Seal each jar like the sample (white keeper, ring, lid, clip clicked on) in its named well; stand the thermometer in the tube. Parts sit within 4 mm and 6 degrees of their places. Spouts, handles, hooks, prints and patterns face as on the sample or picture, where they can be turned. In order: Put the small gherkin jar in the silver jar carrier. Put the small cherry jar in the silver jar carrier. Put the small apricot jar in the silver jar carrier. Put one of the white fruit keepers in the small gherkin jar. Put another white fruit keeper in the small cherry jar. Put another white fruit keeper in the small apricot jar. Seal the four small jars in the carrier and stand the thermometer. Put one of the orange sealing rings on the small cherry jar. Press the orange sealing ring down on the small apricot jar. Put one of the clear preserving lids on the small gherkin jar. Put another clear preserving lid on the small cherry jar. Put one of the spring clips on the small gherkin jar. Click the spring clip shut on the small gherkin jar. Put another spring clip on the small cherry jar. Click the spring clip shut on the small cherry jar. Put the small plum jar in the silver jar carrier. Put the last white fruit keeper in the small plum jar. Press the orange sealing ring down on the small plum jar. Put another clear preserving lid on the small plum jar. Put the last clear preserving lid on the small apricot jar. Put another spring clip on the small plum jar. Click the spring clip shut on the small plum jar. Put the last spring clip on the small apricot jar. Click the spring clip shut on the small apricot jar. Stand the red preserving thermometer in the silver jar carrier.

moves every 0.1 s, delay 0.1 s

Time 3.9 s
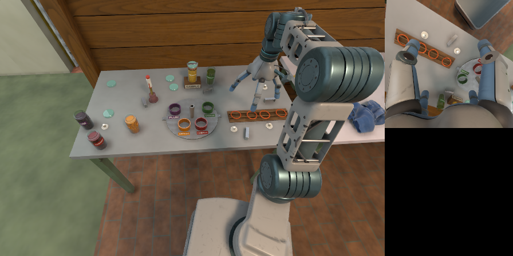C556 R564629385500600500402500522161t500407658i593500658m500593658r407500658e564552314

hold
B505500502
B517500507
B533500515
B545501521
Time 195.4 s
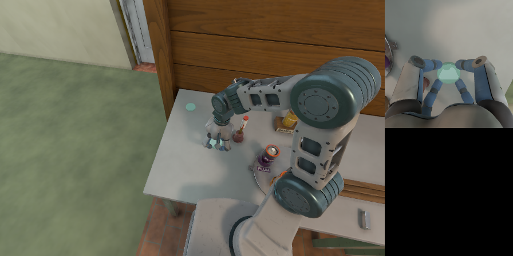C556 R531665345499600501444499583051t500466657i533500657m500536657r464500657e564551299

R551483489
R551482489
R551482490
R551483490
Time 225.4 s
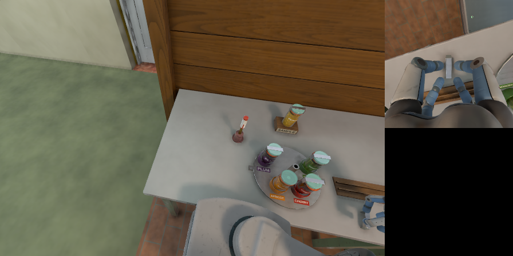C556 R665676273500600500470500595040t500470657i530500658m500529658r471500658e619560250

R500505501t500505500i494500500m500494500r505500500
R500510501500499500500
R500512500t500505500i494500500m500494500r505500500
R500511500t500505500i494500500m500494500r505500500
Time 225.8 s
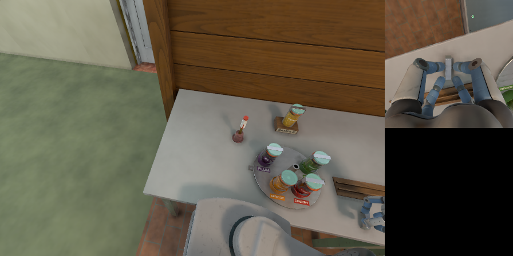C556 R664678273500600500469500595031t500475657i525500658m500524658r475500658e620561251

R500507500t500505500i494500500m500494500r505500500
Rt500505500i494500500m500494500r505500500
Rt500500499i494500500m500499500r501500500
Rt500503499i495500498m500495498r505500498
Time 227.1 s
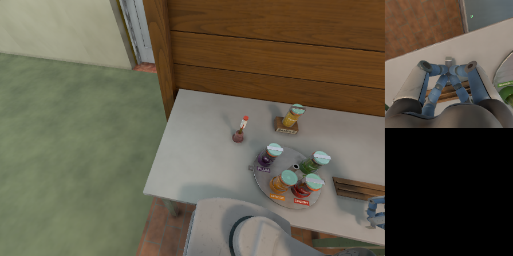C556 R664670273500600500477500597012t500483656i515500655m500514655r483500656e613557247

R482455509500518500500m500489494
R472462513500519501500
R464469515500519501500r511500494
R459479518500518501500
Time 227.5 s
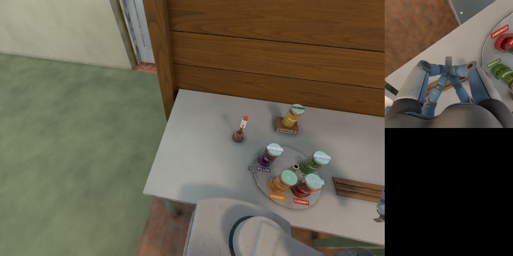C556 R655652277501600500504499600012t500483656i514500655m500514656r484500656e600550244

R456486520500518501500
R454490521499519501500
R453492521500519501500
R453492521500518501500
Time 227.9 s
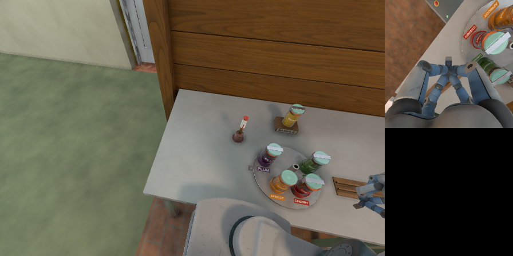C556 R639647284501600500528500596012t500483656i514500655m500514656r484500656e591548241

R453492520500518501500
R453493521500518501500
R453493521500518501500
R453494521500518501500
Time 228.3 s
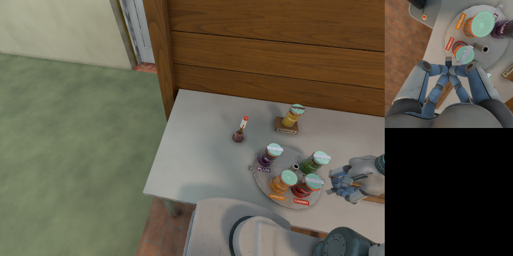C556 R617643293501600500555500583012t500483656i514500655m500514656r484500656e584548236

R453495520500519501500e507501497
R454500521500519501500e511498504
R457506518500517501500e511498512
R468514515501513501500e506497515
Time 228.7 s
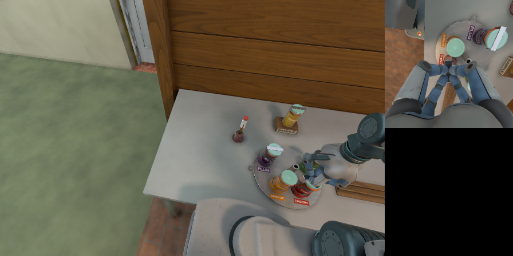C556 R600641301501600499574500567012t500483656i514500655m500514656r484500656e586549236

R481518509501509501500e503498515
R491513502
R497505503500501501500
R500501501
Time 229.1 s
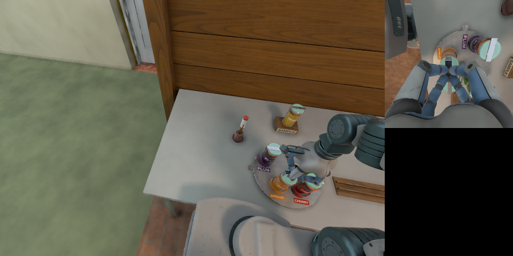C556 R590647305501600500583500556012t500483656i514500655m500514656r484500656e588548241

hold
R501500500501500502500
R505502499502500508500
R509504498503500513500
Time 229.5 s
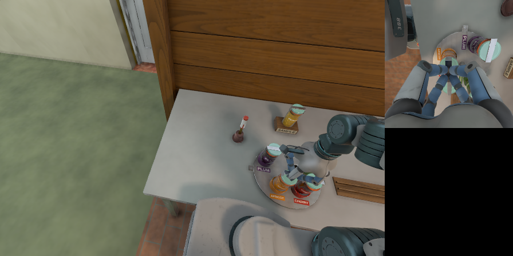C556 R590647305498600500583502556012t500483656i514500655m500514656r484500656e588548241

R508505498502500511500
R503506500
R498504501
R496502501500500499500
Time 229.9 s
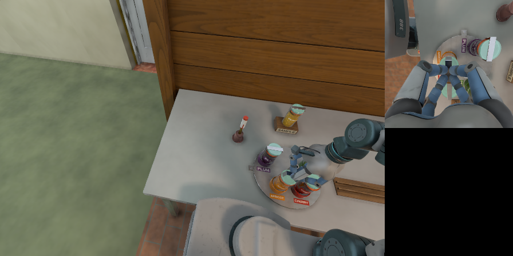C556 R592650304486599502582510556012t500483656i514500655m500514656r484500656e588548243

R495503501499500494500
R495505501498500489500
R496506501498500489500
R498506500499500493500
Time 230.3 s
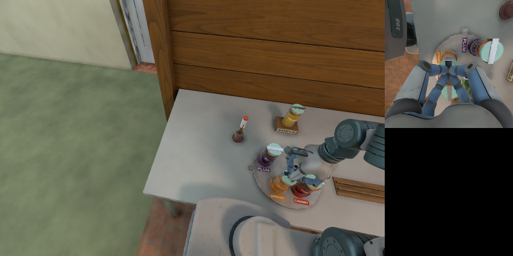C556 R591651305496600501583503556012t500483656i514500655m500514656r484500656e588548244

R500509500
R500511500
hold
R500503500
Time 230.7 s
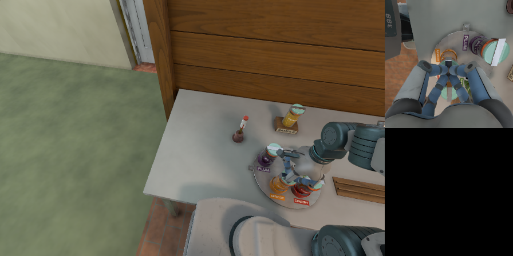C556 R591655305500600500583500556012t500483656i514500655m500514655r484500656e588548246

hold
hold
hold
hold
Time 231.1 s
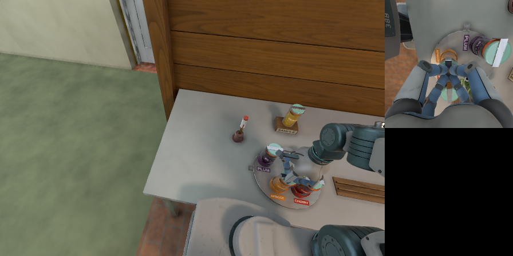C556 R591655305500600500583500556012t500483656i514500655m500514655r484500656e588548246

Rt500503499i494500497m500494497r507500497
Rt500497501i503500500m500503500r499500500
Rt500493502i508500502m500509502r493500502
Ri510500502m500510502r492500502
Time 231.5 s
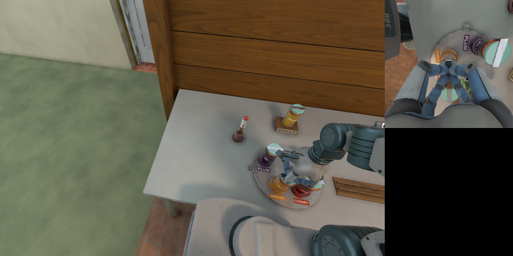C556 R591655305500600500583500556013t500483656i515500655m500515655r483500656e588548247

Rt500493502r492500502
R500500499t500494501m500505501r494500501
R500497499t500495501i503500501m500504501r495500501
R500494500i501500500
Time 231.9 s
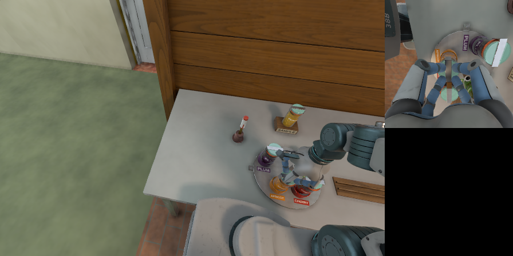C556 R591655305500600500583500556030t500475657i524500657m500524657r476500657e588548246

R500494501t500501500m500500501r501500500
Rt500502500i499500500m500499500
Rt500503500m500498500
Rr502500500
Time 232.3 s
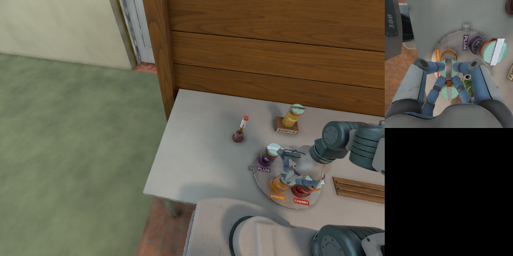C556 R591653305500600500583500556029t500476658i524500657m500524658r476500657e588548245

Rt500506500i495500500m500494500r505500500
R499499499t500506500
Rt500506500i495500500m500494500r505500500
Rt500506500i495500500m500494500r505500500
Rt500506500i495500500m500494500r505500500
